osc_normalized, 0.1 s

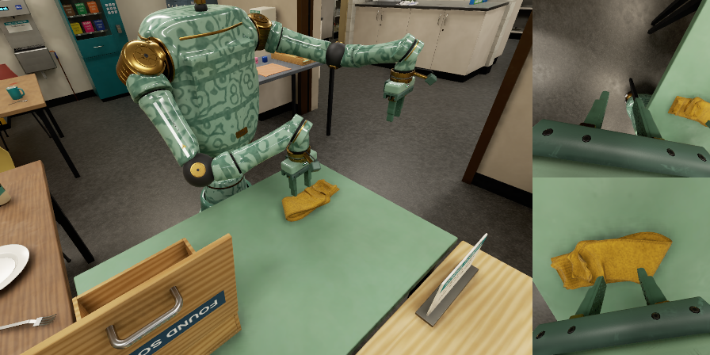R 413 -28 68, 2 5 -100, -21 -98 -6, 52. L 563 325 212, 0 1 -100, -15 -99 -1, 40. Base. Camera 803 -644 645, -53 61 -59, 79 61 -7

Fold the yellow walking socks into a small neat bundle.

[-0.033, -0.077, 0.003, 0.017, -0.003, 0.009, 0.06, 0.000, 0.000, 0.000, 0.000, 0.000, 0.000, 0.27, 0.000, 0.000, 0.000]
